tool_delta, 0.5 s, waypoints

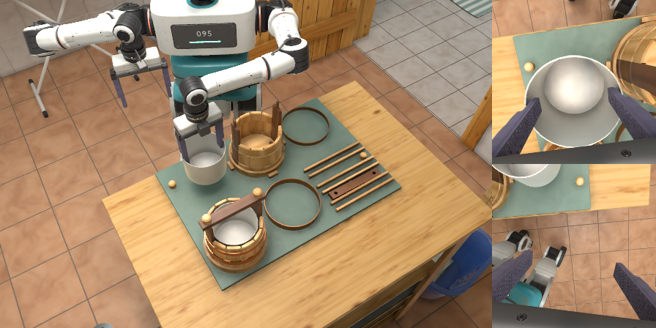R -330 1009 986, 0 100 0, -96 0 -29, 128. L -156 1097 840, 0 100 0, 86 0 51, 105. Base. Camera 1282, -2 81 58, 100 2 0

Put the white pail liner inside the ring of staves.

L502518372501500500501 B500500500
